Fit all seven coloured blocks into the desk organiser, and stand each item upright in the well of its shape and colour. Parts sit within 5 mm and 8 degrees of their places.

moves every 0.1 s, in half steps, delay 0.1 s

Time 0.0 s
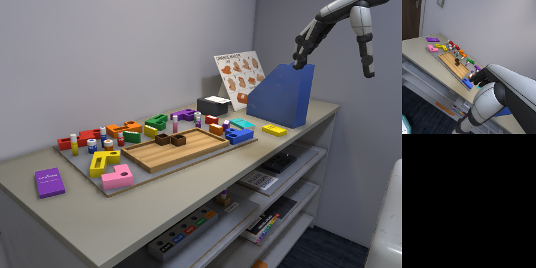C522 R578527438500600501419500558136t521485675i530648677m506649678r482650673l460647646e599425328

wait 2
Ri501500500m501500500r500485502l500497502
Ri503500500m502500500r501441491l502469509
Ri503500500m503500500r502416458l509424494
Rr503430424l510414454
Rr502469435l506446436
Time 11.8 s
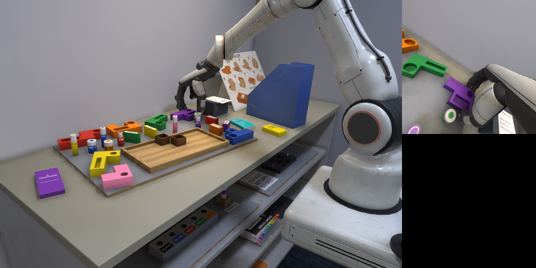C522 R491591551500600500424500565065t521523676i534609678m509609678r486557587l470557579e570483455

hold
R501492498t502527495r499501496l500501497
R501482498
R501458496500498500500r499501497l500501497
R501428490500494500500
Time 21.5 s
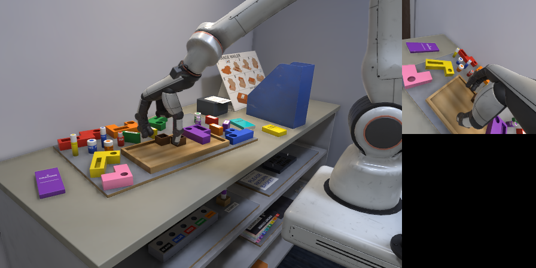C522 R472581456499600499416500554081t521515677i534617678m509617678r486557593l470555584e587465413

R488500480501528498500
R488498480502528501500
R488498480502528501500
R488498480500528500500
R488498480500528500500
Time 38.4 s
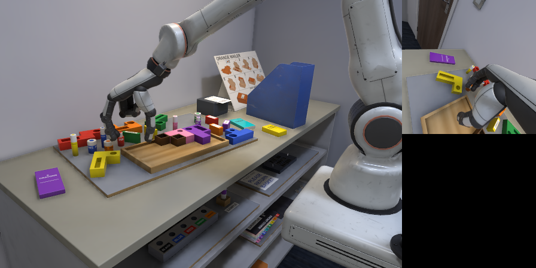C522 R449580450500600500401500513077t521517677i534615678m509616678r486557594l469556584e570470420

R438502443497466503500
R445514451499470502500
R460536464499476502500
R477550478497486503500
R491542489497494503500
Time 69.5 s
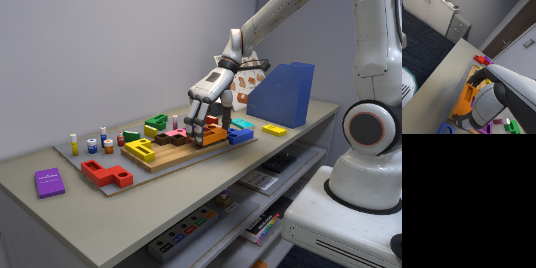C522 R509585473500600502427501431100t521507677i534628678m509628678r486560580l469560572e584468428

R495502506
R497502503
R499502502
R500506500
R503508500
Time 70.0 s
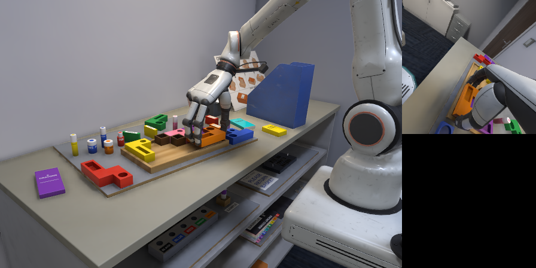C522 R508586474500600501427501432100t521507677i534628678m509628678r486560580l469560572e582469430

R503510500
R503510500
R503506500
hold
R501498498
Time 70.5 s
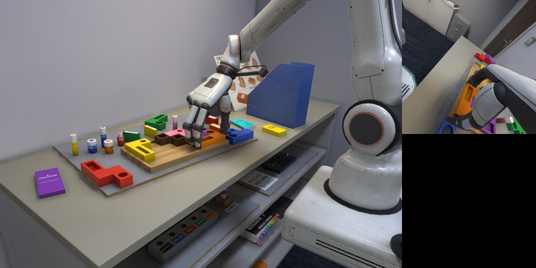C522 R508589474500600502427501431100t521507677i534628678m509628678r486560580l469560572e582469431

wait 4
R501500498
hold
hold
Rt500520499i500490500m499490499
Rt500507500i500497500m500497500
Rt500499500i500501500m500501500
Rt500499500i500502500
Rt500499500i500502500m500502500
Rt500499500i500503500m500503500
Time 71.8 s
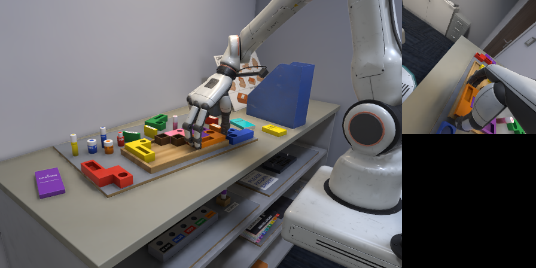C522 R508589474499600502427501432104t521504677i533630678m509630678r486560580l469560572e582469431

Rt500497500i500504500m500504500
hold
Ri500503500m500501500
hold
R500498500r501500500l499500500
R500490500i500499500
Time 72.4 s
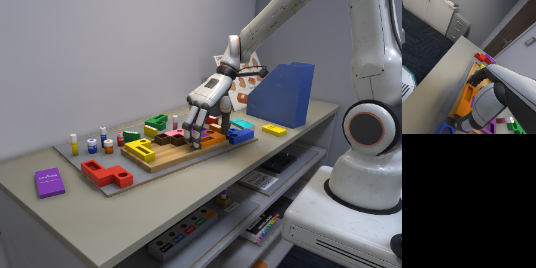C522 R508589474500600502427501432111t521501677i533635678m509633678r486560580l469560572e582469431

R501480498r501499502l500499502
R503474500t500499500r500496505l501497506
R502476501r499498508l501498504
R500484500r499499506l502498507
Rt500499500r500500504l501500504
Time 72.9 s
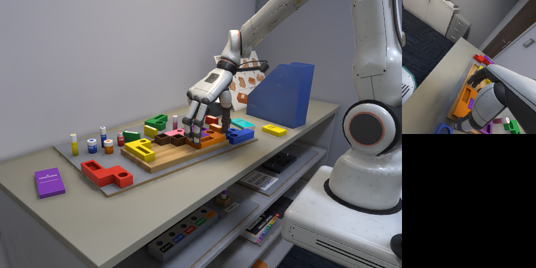C522 R508585474499600502427501431112t521500677i533634678m509633678r486557585l468557577e583468429

Rr500500503l500501504
Rr500500503l500500502
R502498501500502500500t500502500i501497500m500498500r500500505l501498504
R499492504t500508500i501492500m500492500l501498503
R494486508500506500500t500511500i500488500m500488500
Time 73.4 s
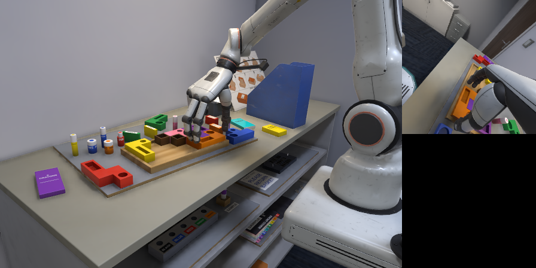C522 R508584474500600502427501432112t521500677i533633678m509633678r486557591l469556583e583468429

R482484519500514500500t500511500i500488500m500488500
R470486532500522500500t500511500i500488500m500488500
R458492543500528500500t500510500i500488500m500488500
R452498551500534500500t500510500i500488500m500488500
R449498554502536501500t500510500i500488500m500487500
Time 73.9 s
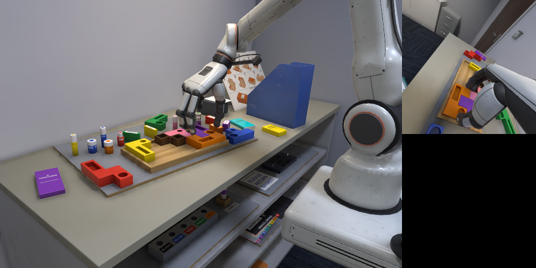C522 R502581481500600501417501444077t521516677i534614678m509614678r486557594l470555585e582469431

R448498556503538503500t500509500i500490500m500494500
R448498556503538503500t500510500i500495500m500494500
R448498553503536503500t500501500
R448498553503536503500t501508498i499494499m500492498r500500497l500501497
R449498554503538503500t500503500i500499500m500499500r499500500l501500500
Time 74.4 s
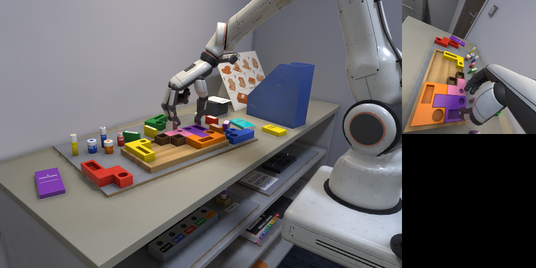C522 R488581495501600500403501475050t521530677i534601678m509601678r486557594l470555585e576472437

R449498554503536503500t500506499i500497499m500497499r500500499l501500500
R448498553503536503500t500511498i500496499m500496499r500501497l501500497
R449498554503536503500t500500501i500501500m500502500r500500501l500500501
R449496554503536503500i500503501
R448496556503538503500
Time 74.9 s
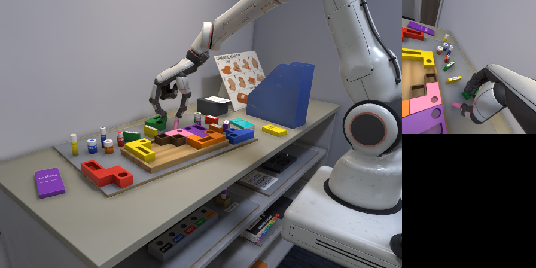C522 R473581510501600499400501509035t522539675i533596677m509596677r486557591l470556582e569476442

R449500551504536501500t500498500
R456514546504532501500
R462526539504526501500
R477528525503516503500
R488522511503508503500
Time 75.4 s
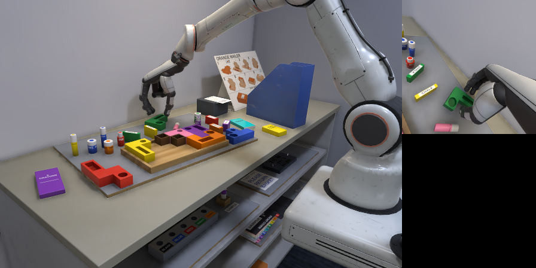C522 R461584524501600499408501539045t521533677i534600678m509600678r486557594l470555585e561483448

R497514503
hold
hold
R501498498502500501500
hold
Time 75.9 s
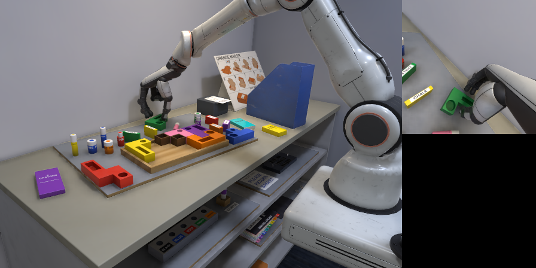C522 R459588525500600500410500543045t521533677i534600678m509600678r486557594l470555585e559484449

hold
hold
R501502498
R501506496
R501510496499500502500
R501512498
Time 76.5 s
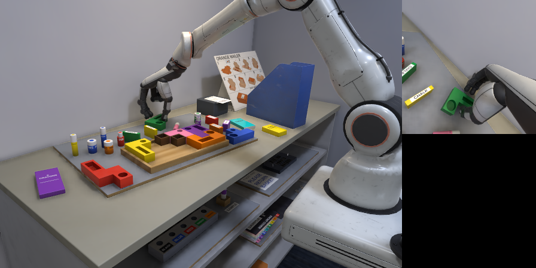C522 R459589525500600501410500543045t521533677i534600678m509600678r486557594l470555585e559484449

R503510500
R501508498
hold
hold
hold
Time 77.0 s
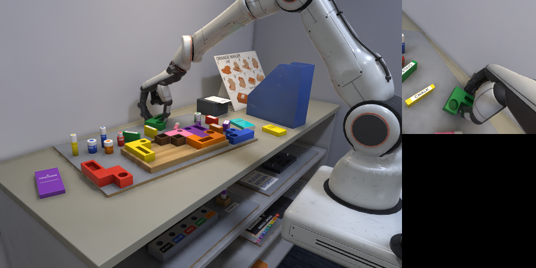C522 R459591525499600500410499543045t521533677i534600678m509600678r486557594l470555585e558485449

Rt500503500i500497500m500498500
Rt500505500i500495500m500496500
Rt500505500i500495500m500496500
Rt500505500i500495500m500496500
Rt500504500i500495500m500496500
Rt500504500i500495500m500496500
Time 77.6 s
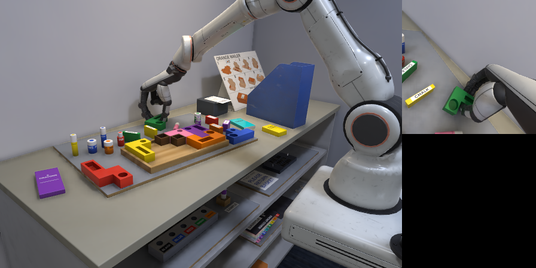C522 R459591525499600500410499543034t522539677i534593678m509595678r486557594l470555585e558485449

Rt500499500i500500499m500496500
Rt500502499i500498499m500501500
Rt501512497i499494498m500497498r500500498l500500498
Rt502522494i499489498m500493497r500500496l501500496
Rt503527492i498487497m499488496r500500496
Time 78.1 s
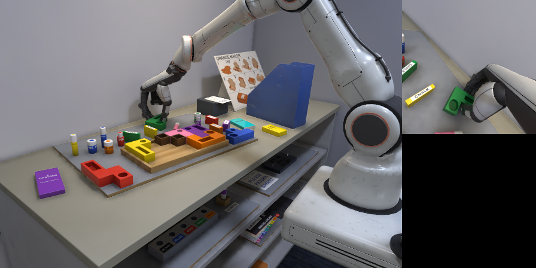C522 R459591525499600500410499543031t521540676i534592678m509593677r486557593l470555584e558485449

Ri498487496r500500496l501501496
Rr500500496l501501496
Ri498487496r500501496
Rr500501496l501501497
R501496498r500501496l500501497
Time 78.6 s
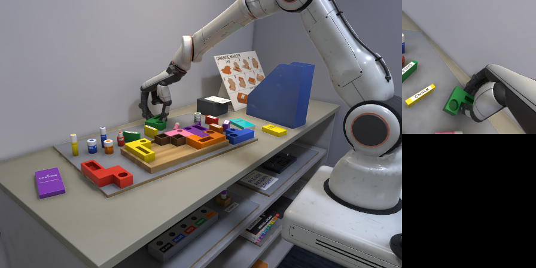C522 R459591525499600500410499543029t521541676i533591678m508592677r486557586l470557578e558485449

R501488498500502500500
R503474497500504500500r500501496l500501497
R504446493500510500500
R507420488500518500500
R510414482501526498500r499502498l500501498
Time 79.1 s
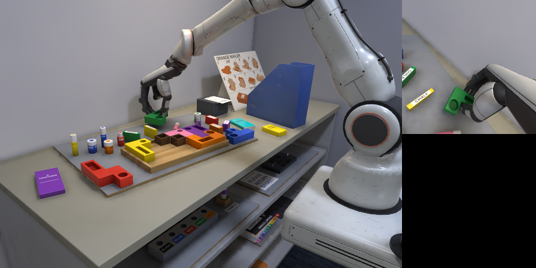C522 R459584524499600500412499548029t521541676i533591678m508592677r486558581l470558574e560483447

R512428476501532498500
R512456473501536498500
R512480473501538498500
R511494475498536499500
R512496473498536499500
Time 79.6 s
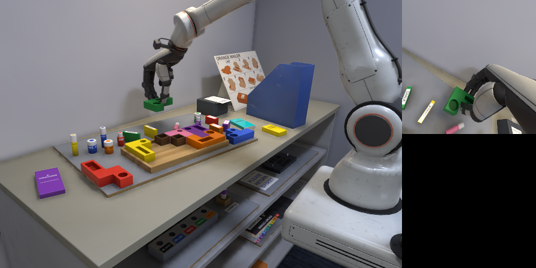C522 R462571517499600500431499573029t521541676i533591678m508592677r486560579l469559572e566475436

R512498473501538498500
R512496473501538498500
R512498473501538498500
R513496475501536498500
R512498473500536497500
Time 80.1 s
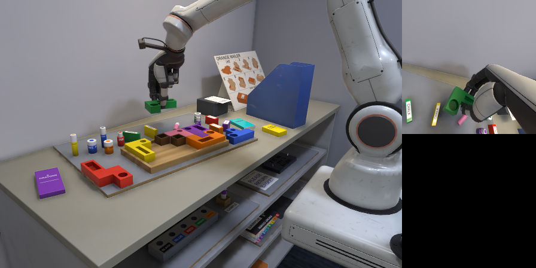C522 R465571511498600501460499592029t521541676i533591678m508592677r486560579l469559572e566473430

R511498475500538497500
R512500476501536498500
R513500475501536498500
R512498473498538499500
R511498475498536499500
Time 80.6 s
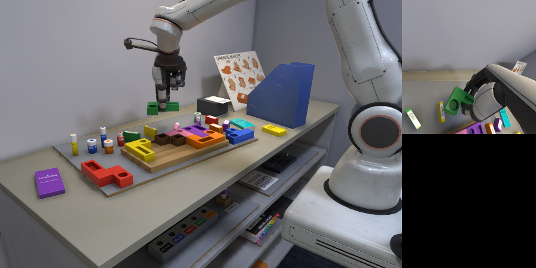C522 R468571504498600501494499600029t521541676i533591678m508592677r486560579l469559572e564474427

R512498473500536497500
R513500475500538497500
R512500473498538499500
R513500475498536499500
R512498473498536499500
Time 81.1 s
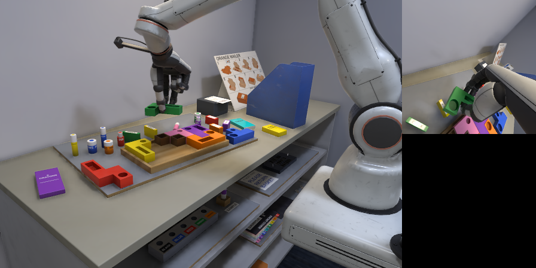C522 R471571497499600501529499596029t521541676i533591678m508592677r486560579l469559572e559476426

R512498473498536499500
R512500473498538499500
R511500475498538499500
R512500476498538499500
R513500475498536499500
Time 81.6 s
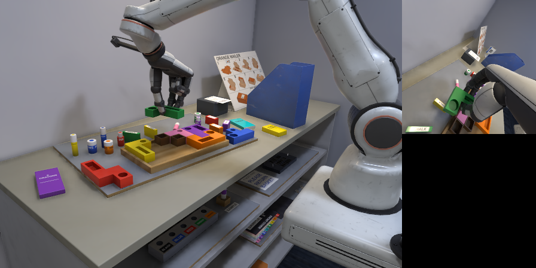C522 R474571490499600502560499580029t521541676i533591678m508592677r486560579l469559572e553479426

R512500473498536499500
R512498473498536499500
R513498475498538499500
R513500475498538499500
R512500476497536500500
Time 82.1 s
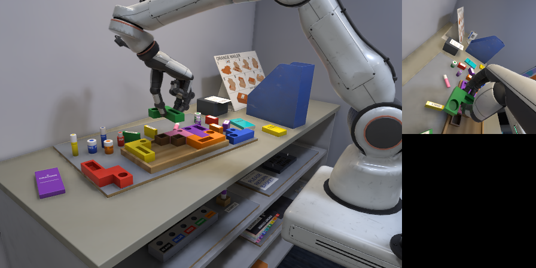C522 R477571484500600502584499555029t521541676i533591678m508592677r486560579l469559572e547483427

R513500475497536500500
R513498475498538499500
R512500473498536499500
R512500476500536500500
R512498476499538502500
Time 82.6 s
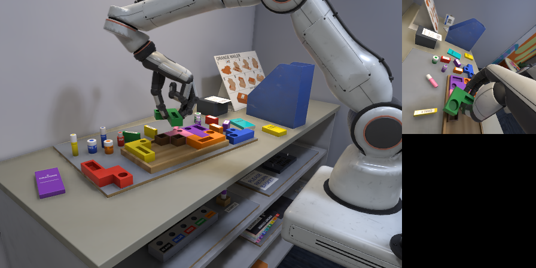C522 R480571477500600501597500523029t521541676i533591678m508592677r486560579l469559572e544486429

R513498475497536500500
R515500476498536499500
R514498478498536499500
R513498475499538502500
R513498475499536502500
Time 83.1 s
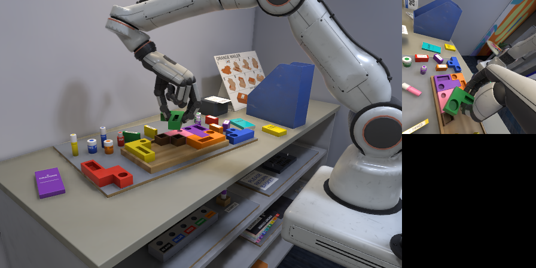C522 R483571470501600501599500488029t521541676i533591678m508592677r486560579l469559572e543488431

R513498475498536499500
R512498476498536499500
R512498476499536502500
R515498476499538502500t502525493m500489496r500501500
R515498476499536502500
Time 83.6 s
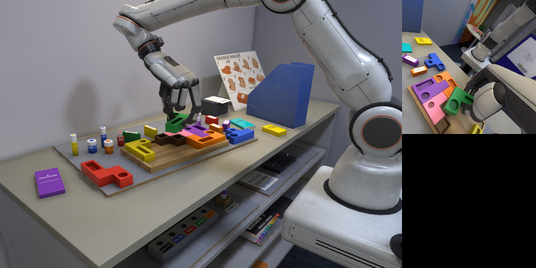C522 R485571463500600501589500455029t521541676i533591678m508592677r486560579l469559572e545486432

R513500475499536502500
R513504475497536500500
R512524479498532499500
R511542483500526500500
R507542488499516502500
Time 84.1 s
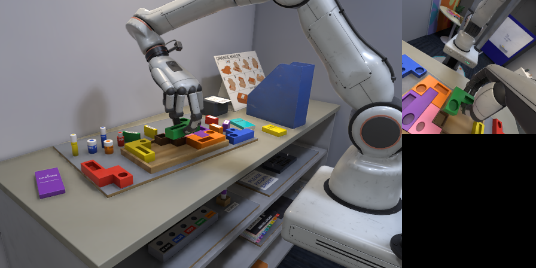C522 R488575457501600501570499429029t521541676i533591678m509592677r486561579l469559572e549483433

R505528494497508503500
R504514498
hold
hold
R502498501
hold
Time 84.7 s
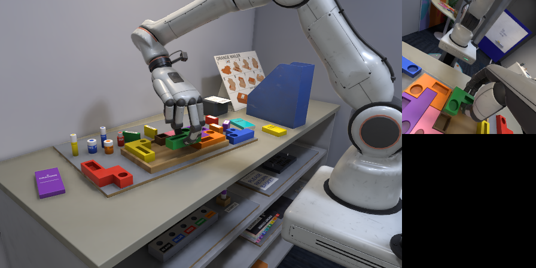C522 R489581456500600500566499425029t521541676i533591678m509592677r486561579l469559572e550483434

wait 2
R501500498503500500500
R500504497
R500508497503500500500
R501510498
R503510500
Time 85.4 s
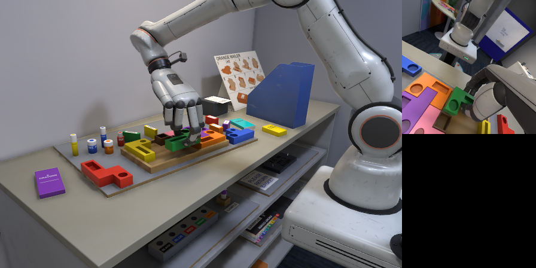C522 R489582455501600501566500425029t521541676i533591678m509592677r486561579l469559572e549484434

R502508501500500500500
R502508501
R502508501
R503508500
R503508500
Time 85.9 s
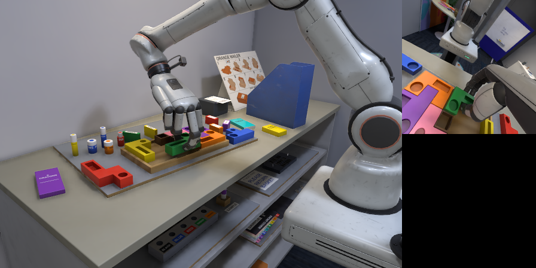C522 R489586455501600501566500424029t521541676i533591678m509592677r486561579l469559572e548484434

R503510500
R503510500
R504508501
R506508502
hold
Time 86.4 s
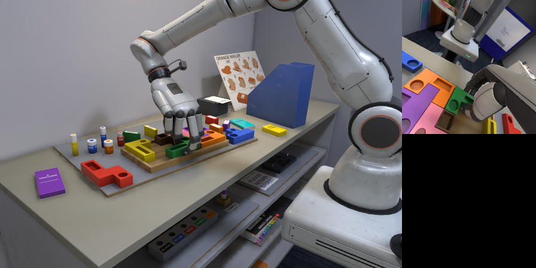C522 R489589455501600501566500424029t521541676i533591678m509592677r486561579l469559572e548485434

R503498500
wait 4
R502498501
Rt502522493i499490497m499490496
Rt501509498i500496499m500496499
Rt500499500i500501500m500501500
Rt500499500
Rt500499500i500502500m500502500
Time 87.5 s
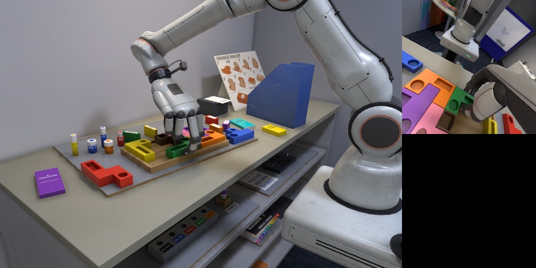C522 R489589456501600501566500424031t521540677i534592678m509593677r486561579l469559572e548485434

Rt500499500i500502500m500502500
Rt500496500i500504500m500505500r500500501l500500501
Rt500489500i500510500m500512500r500496504l500499502
Rt500486500i500514500m500515500r500497509l501497507
Rt501484500i500517500m500517500r500499506l502496507
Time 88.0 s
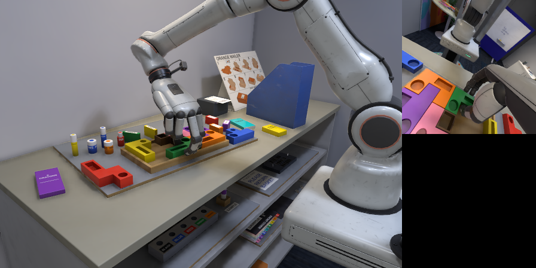C522 R489589456501600501566500424043t521534677i534598678m509599677r486559581l469559573e548485435

Rt501486500i500515500m500513500r500500504l501498507
Ri500509500r500500503l500500505
Rl500501504
Rr500500503l501500503
Rr500500503
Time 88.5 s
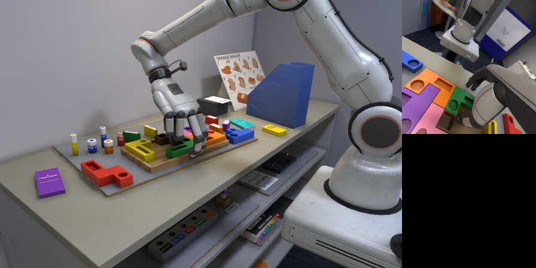C522 R489589456501600501566500424081t522515677i534617678m509618677r486558590l469556583e548485434

R503490500r500500503
R503478500
R509466508
R520460517r500500501
R540468536
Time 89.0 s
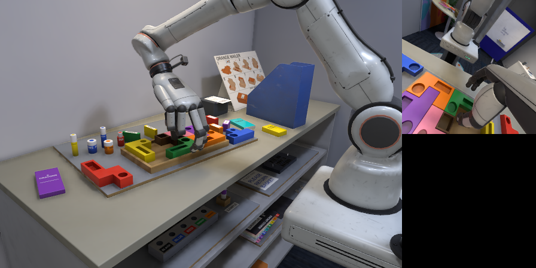C522 R490584457501600502566501425082t522515677i534617678m509618677r486558593l470555584e549484434

R559486554500498500500
R573498566
R580500572
R585500576500500500500
R582500574500498500500
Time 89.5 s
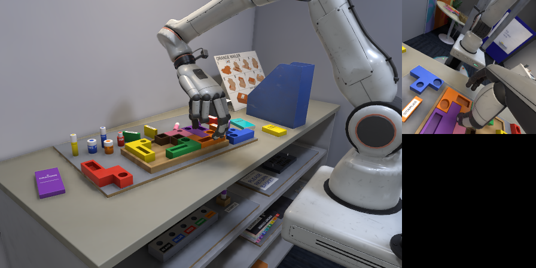C522 R507581473500600501566501425082t522515677i534617678m509618677r486557594l470555584e558479437

R583500575500498500500
R582500577
R576506569
R563512558501498498500
R546520541
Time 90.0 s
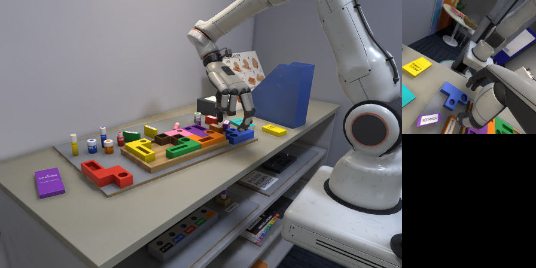C522 R528582492498600500567501426082t522515677i534617678m509618677r486557594l470555584e566478443

R526522522
R509514508
R502506501
hold
R501500498500500500500
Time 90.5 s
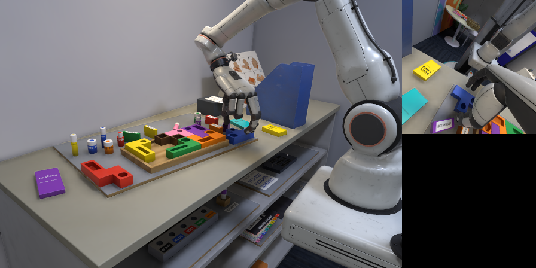C522 R532586497499600501568501426082t522515677i534617678m509618677r486557594l470555584e567479446

hold
hold
R503502500
R504510498
R503518497
R503520497
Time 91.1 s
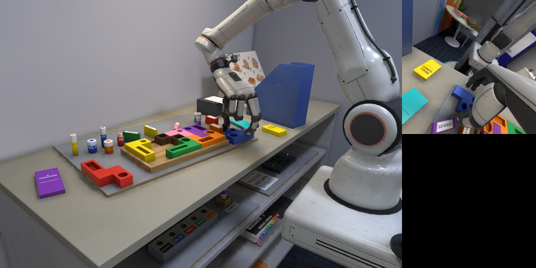C522 R533588497499600501568501426082t522515677i534617678m509618677r486557594l470555584e567479447

R501518498
R501512498
R501506498
hold
hold
